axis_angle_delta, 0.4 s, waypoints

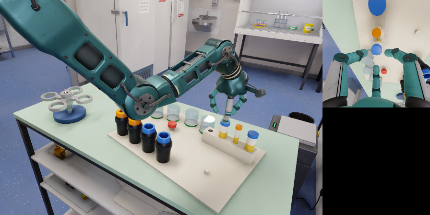R 564 -277 155, 13 4 -99, -71 70 -6, 48, tips 0 -33 153, 28 16 153, -28 16 152. Base. Camera -122 -372 528, 78 39 -48, 46 -89 3

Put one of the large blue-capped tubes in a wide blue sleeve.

position: 0.1 -0.6 0.0; rotation: -0.58 -0.21 -0.79 0.9; gripper: 4.8; thumb: 0.0 0.0 0.0; index: 0.0 0.0 0.0; middle: 0.0 0.0 0.0
base: 0.0 0.0 0.0
